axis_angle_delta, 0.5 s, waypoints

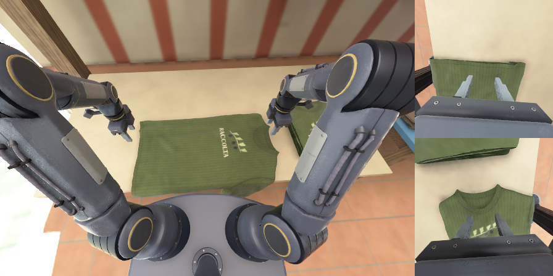R 457 -275 142, 0 0 -100, -100 -6 0, 50. L 418 330 142, 0 0 -100, 100 6 0, 50. Base. Camera 41 1 732, 52 0 -86, 1 -100 0

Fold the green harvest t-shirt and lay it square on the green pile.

right position: -9.3 -2.1 -4.6; rotation: 0.01 -0.06 1.00 3.7
left position: -12.3 -1.8 -4.5; rotation: -0.01 -0.08 1.00 4.1
base: 0.0 0.0 0.0
